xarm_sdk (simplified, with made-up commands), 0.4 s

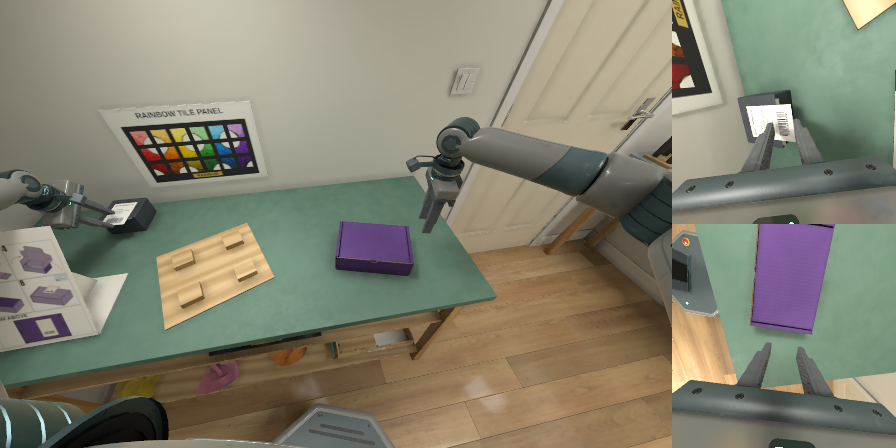R 660 -172 161, 0 0 -100, 100 4 0, 47. L 580 851 98, 47 14 -87, -83 -26 -49, 35. Base. Head 9 46. Camera 136 15 662, 69 10 -72, 15 -99 0
right.set_servo_cartesian([659.7, -172.1, 161.3, -179.9, 0.0, 92.4])
right.set_gripper_position(312)
left.set_servo_cartesian([580.4, 851.4, 98.2, -150.9, -0.1, -72.8])
left.set_gripper_position(235)
base.move(0.0, 0.0, 0.0)
head.move(8.6, 45.8)

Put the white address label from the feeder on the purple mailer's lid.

right.set_servo_cartesian([659.3, -172.3, 161.5, -179.9, 0.0, 92.4])
left.set_servo_cartesian([586.6, 852.8, 82.2, -150.9, -0.3, -72.8])
left.set_gripper_position(185)
head.move(8.5, 45.8)
